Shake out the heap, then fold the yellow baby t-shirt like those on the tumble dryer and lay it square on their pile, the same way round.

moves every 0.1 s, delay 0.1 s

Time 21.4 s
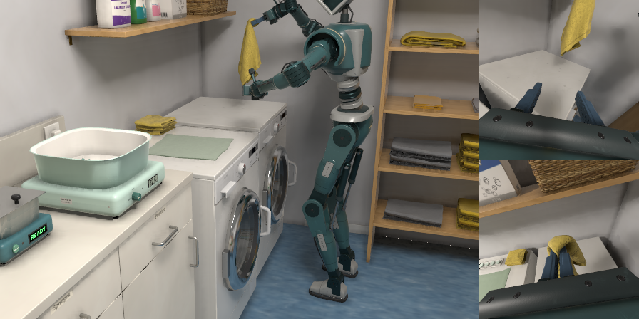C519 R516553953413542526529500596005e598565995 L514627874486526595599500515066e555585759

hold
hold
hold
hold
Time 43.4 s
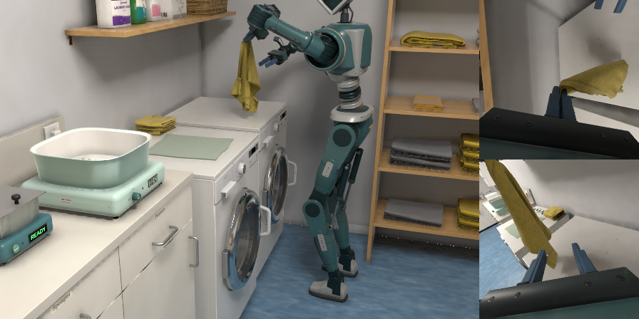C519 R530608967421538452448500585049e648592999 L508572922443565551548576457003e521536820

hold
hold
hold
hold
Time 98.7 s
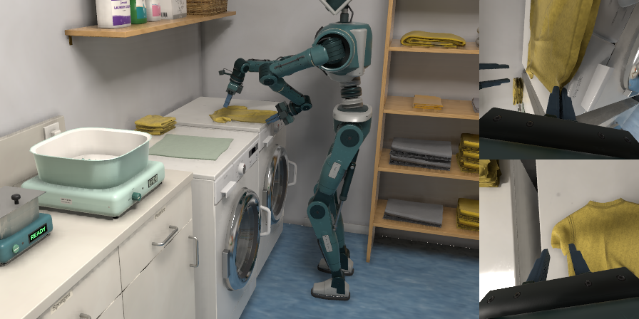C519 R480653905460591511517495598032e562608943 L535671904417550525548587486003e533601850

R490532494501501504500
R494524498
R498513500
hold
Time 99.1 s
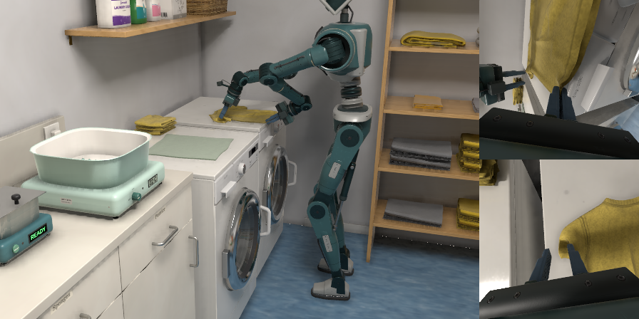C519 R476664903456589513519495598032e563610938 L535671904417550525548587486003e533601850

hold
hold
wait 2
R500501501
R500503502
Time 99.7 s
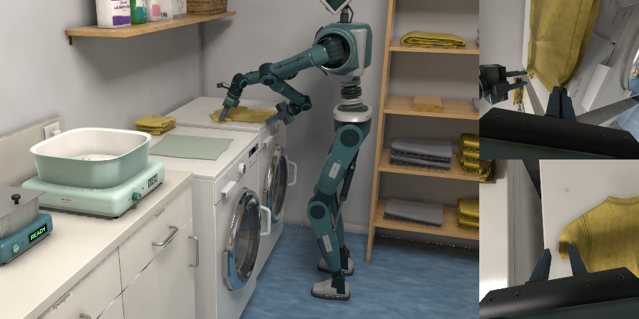C519 R476666903455589513519495598032e563611938 L535671904417550525548587486003e533601850

R501504503
R501505503
R501505502
R500506502
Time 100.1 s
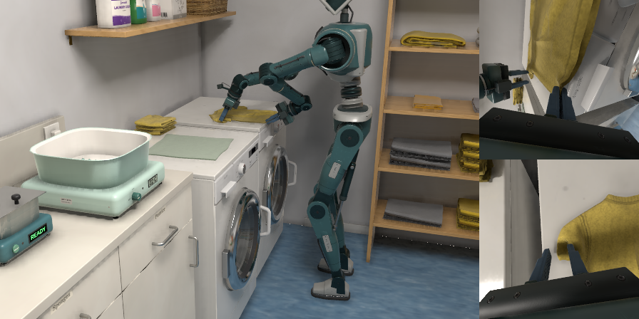C519 R476667904455588513519495598032e564611938 L535671904417550525548587486003e533601850

R500506501
R500506500
R501506500
R500506500
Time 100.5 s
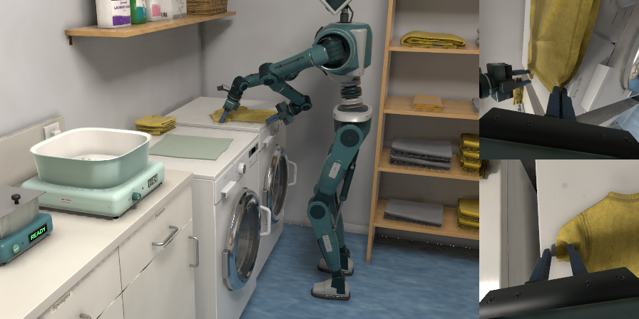C519 R476670904455588513519495598032e564612938 L535671904417550525548587486003e533601850

R500507500
R500500500
hold
hold
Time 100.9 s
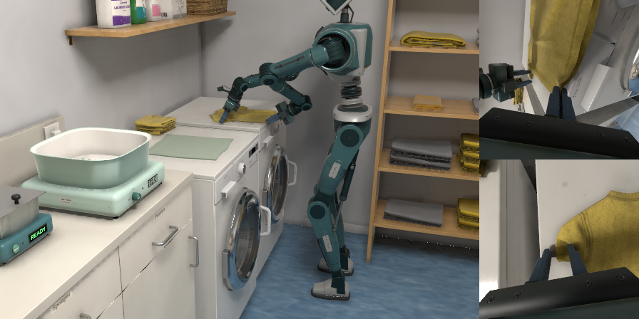C519 R477670904455588513518495598032e564612937 L535671904417550525548587486003e533601850

hold
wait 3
R500501501
R500502501500500501494
R499502500
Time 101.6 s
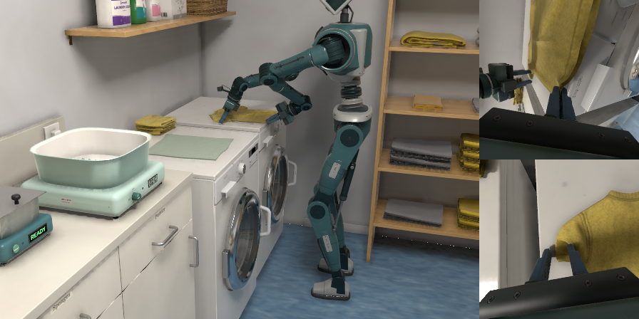C519 R477670904455588513519495598032e564612937 L535671904417550525548587486003e533601850

R499502500500500500495
hold
R500503499499500500497
hold
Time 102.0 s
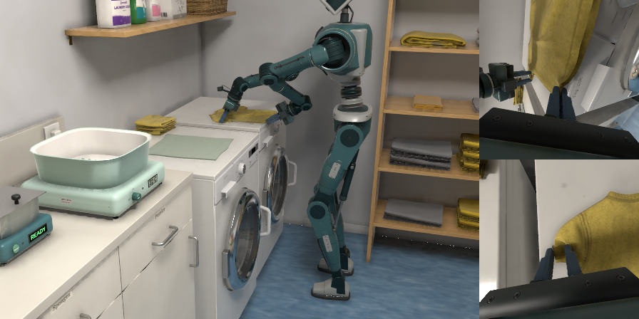C519 R476670904455588514519494598022e564612937 L535671904417550525548587486003e533601850

R500503500499500499496
R500503500500500499500
R500503499500500500494
hold
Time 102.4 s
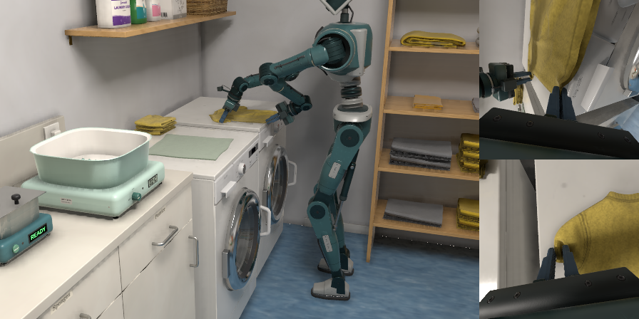C519 R476670904455588514519494598011e564612937 L535671904417550525548587486003e533601850

hold
hold
R500504500499500499497
hold
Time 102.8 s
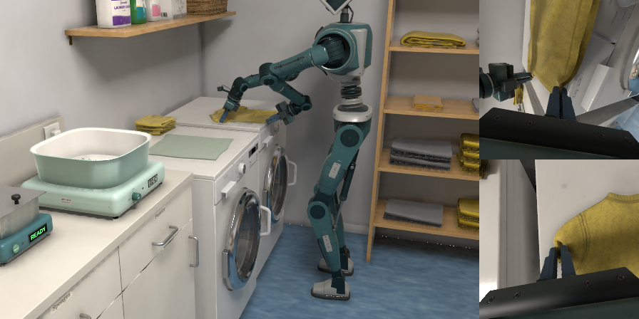C519 R476670904454588514519495598004e564612937 L536671904417550525548587486003e533601850

R500503499
hold
hold
hold
R500504500
hold
R500503500
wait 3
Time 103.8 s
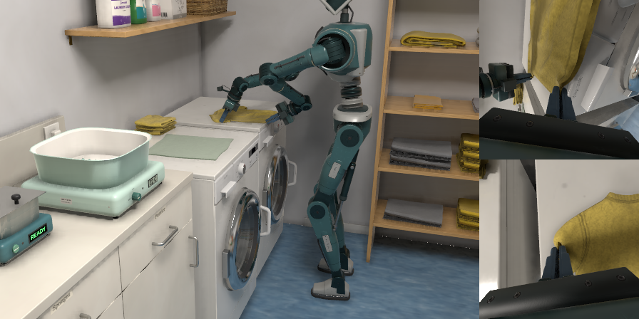C519 R476670904455588513519495598004e564612937 L536671904417550525548587486003e533601850

hold
R500504500
hold
hold
R500503500
hold
hold
hold
R500504500
hold
hold
R500503500
hold
hold
R500504500
hold
hold
R500503500
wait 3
R500504500
hold
hold
R500503500
hold
hold
R500504500
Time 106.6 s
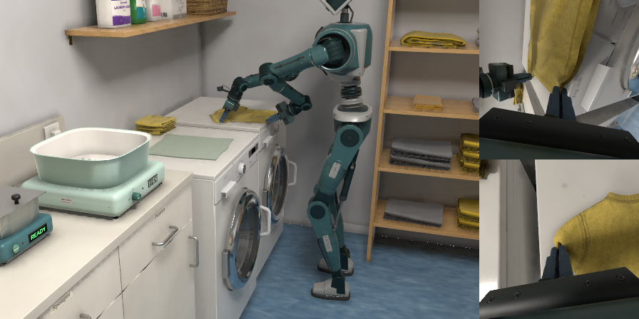C519 R476670904455588513519495598004e564612937 L536671904417550525548587486003e533601850

hold
hold
R500503500
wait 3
R500504500
hold
hold
R500503500
hold
hold
R500504500
hold
hold
R500503500
hold
hold
R500499499
R499495499500500500500
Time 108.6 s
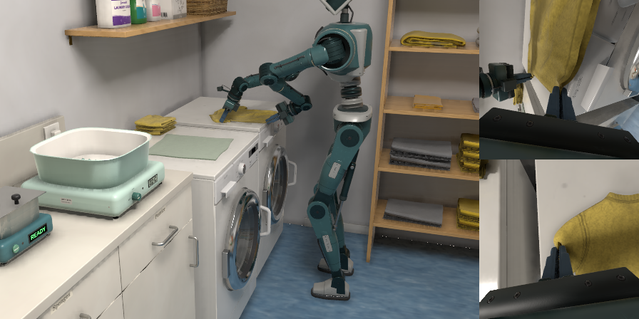C519 R476670904455588513519495598004e564612937 L535671904417550525548587486003e533601850

R496492498500502501500
R493491496499505502500
R492494495499508503500
R491496495499510503500
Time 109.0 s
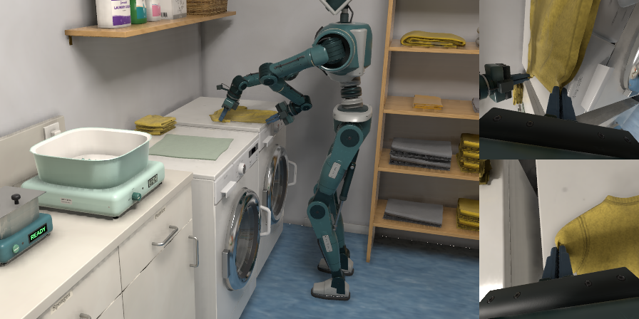C519 R475668903454588514522495597003e563611936 L535671904417550525548587486003e533601850

R492497495500511503500
R492497494500510504500
R492498495500510504500
R492497495499510503500
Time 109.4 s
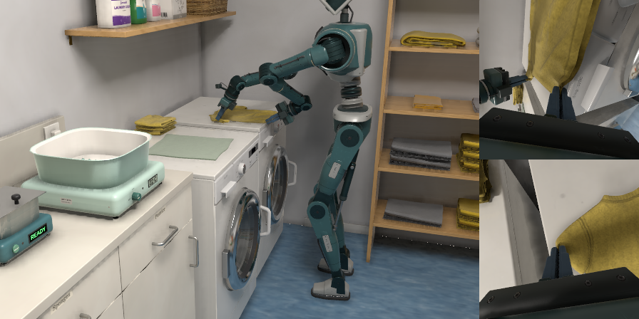C519 R471666901453585521537498593003e561607926 L535671904417550525548587486003e533601850

R493497496499508503500
R495499497500506502500
R497500499
hold
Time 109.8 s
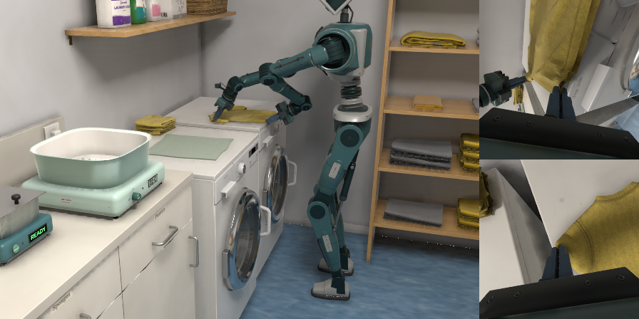C519 R469666900452584526547500588003e561604920 L535671904417550525548587486003e533601850

hold
hold
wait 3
R500496500500498501500 L500499500494504503500
R501492501500496501500 L500497500487508505500e501498504
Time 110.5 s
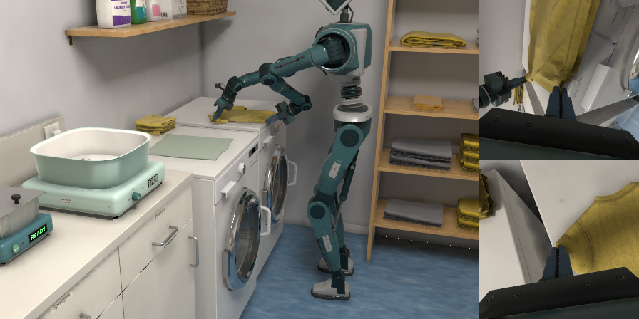C519 R469665900453584526547500588003e560604919 L535671904417550525548587486003e533601850

R501490503500494501500 L500497501484509506500e501500502
R501489504500494501500 L501497501484509506500e501504499
R502489504500494501500 L501497501484509507500e502504500
R503490505500494501500 L500497501484509507500e502504499
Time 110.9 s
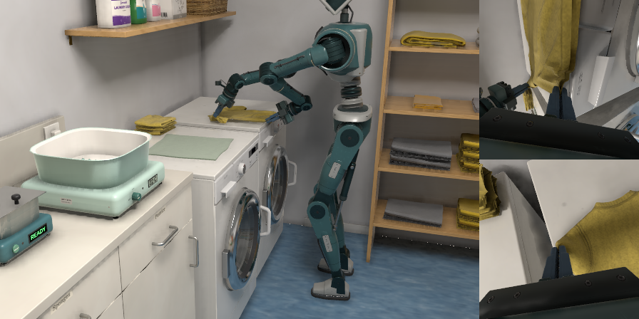C519 R469661901449583522540500592003e561607929 L535669904416548525536584460003e533601850

R502490507500494501500 L500497501484509507500e502503500
R502491509500494500500 L500498501484509507500
R503491509500494500500 L501497502484509507500e501501502
R504491510500494500500 L501497502484508506500e501502501
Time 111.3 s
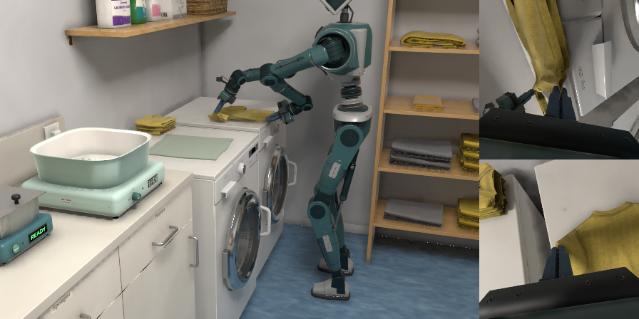C519 R470657903447583518533501594003e562608935 L535668905414545525523577440003e534601851

R504491511500494501500 L500498502484508506500e501505498
R503492511500493501500 L500498503484509506500e501502501
R504494512501493501500 L501498502484508506500e502502501
R504494513500494500500 L501497503484508507500e502502501
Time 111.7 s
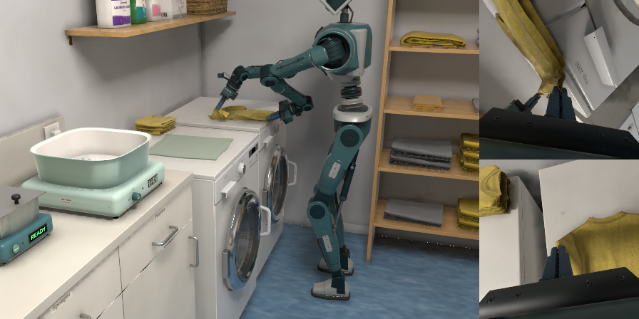C519 R472654907445582513524501597003e564610944 L536667906413543526508563422003e534602851

R505494514500494500500 L501498503483508506500e502506498
R504495515500494500500 L501498503483508506500e501504499
R504496515500494501500 L501498502483508506500e501502501
R504496516500494501500 L501499503484508506500e502501502
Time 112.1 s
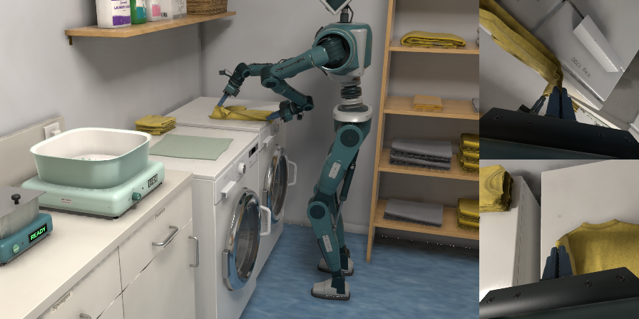C519 R473651913444582508515500599003e566611952 L536666907412541526493542410003e535604851

R505497516500494500500 L501499503484508505500
R505497516500494500500 L501499504483508505500e501499504
R505498517500494501500 L501499504482508505500e501502501
R504499517500494501500 L500499503483507505500e502504499
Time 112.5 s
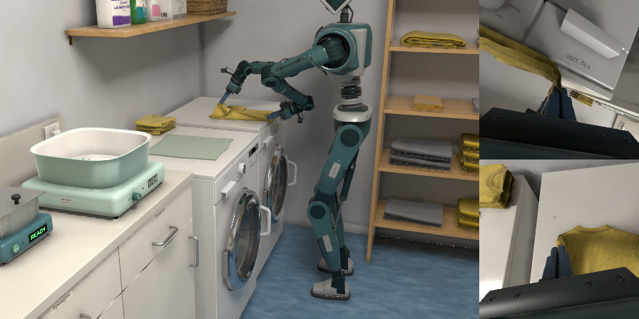C519 R475650920442582503507501600003e569611960 L536666908412539527479519404003e536603852

R504500516500494500500 L500499503484507505500e502503499
R505501516500494500500 L501500503483508505500e501503499
R505502517500494501500 L501500503483508505500e501503500
R504503517500494501500 L501500503483508504500
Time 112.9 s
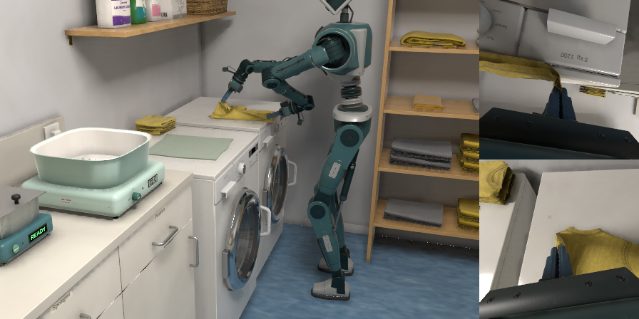C519 R477649927441581498498501600003e573611968 L537665910412539526469493405003e536605852

R504503517500493500500 L501500504483507504500e501498504
R504503516500494500500 L501500504483507504500e501501501
R504504516500494501500 L501500503483508504500e501504498
R504505515500494501500 L500500503483508504500e500502498
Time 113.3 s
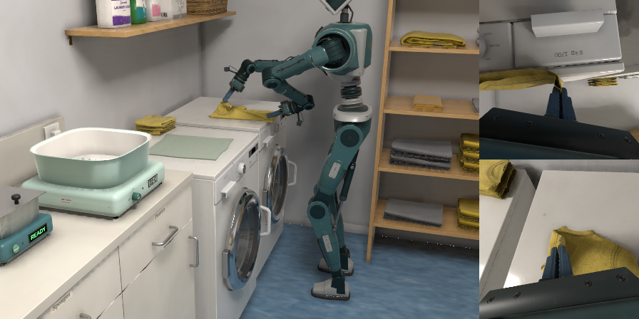C519 R479651934441581493489500599003e578611974 L537665911412540526460469414003e537605853

R503506515500494500500 L501501503483508503500
R503507514500494500500 L501501503483508503500e501498503
R503508514500494500500 L501501503482508504500e501501500
R503508512500494501500 L500501502483508503500
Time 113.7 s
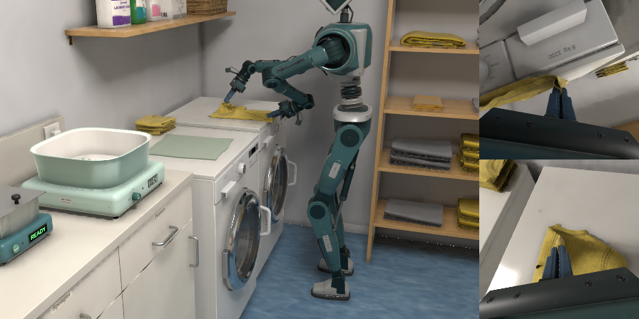C519 R481653941441580488480500598003e582610979 L537666912413542526453444432003e537605853

R502509512500494501500 L501501502483508503500e500497504
R502509512499493501500 L501501502482508503500e500500501
R502509511499493500500 L501502502482508503500
R501509510500494500500 L500502501483509503500e499498500
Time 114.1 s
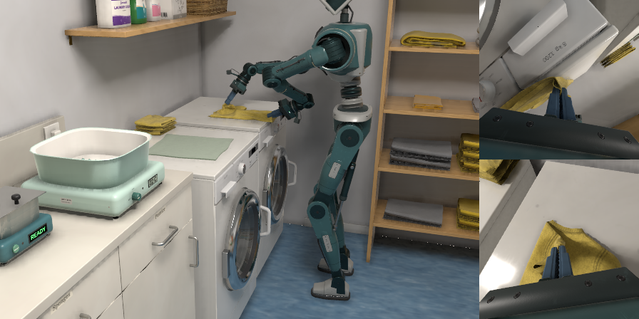C519 R482657946442579482471500596003e585611982 L538666913414544525449427454003e537605854

R501510508500494501500 L500502502483509502500e499500498
R501511507500494501500 L500502501483509502500
R501511506500494501500 L500502501483509502500
R500510505500495501500 L501501501484509502500e499495503
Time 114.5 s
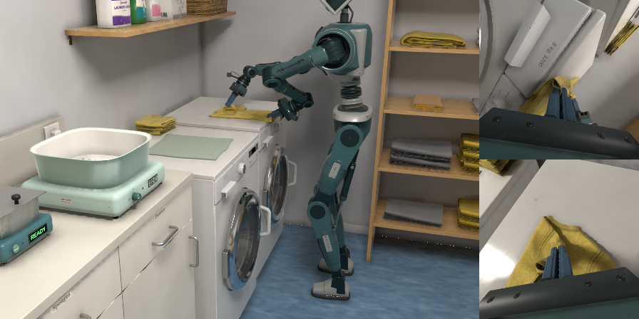C519 R482661949443579478463500593003e586611982 L538667914415546525448418477003e537604854

R500507504500496500500 L501501501489505501500
R499502501e498497501
R499499500500500500500
hold
